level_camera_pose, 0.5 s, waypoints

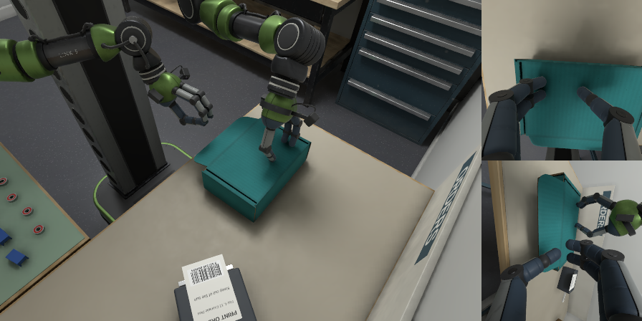R -79 515 532, 78 44 -45, 43 -89 -14, 7, tips 0 -9 139, 12 14 142, -12 14 143. L 103 537 468, 13 99 -7, -64 4 -77, 47, tips 0 33 146, 12 -32 147, -12 -32 147. Base. Camera 1447, 1 78 62, 100 -2 0
R480629383578544455543411486007t500500500i500500500m500500500 L526634367513599493436504423047t500500500i500500500m500500500 B500500500

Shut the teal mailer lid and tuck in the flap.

R476619387588503453507401507034t500483506i500511504m500511504 L533630359505599490430496429052t500503501m500500499
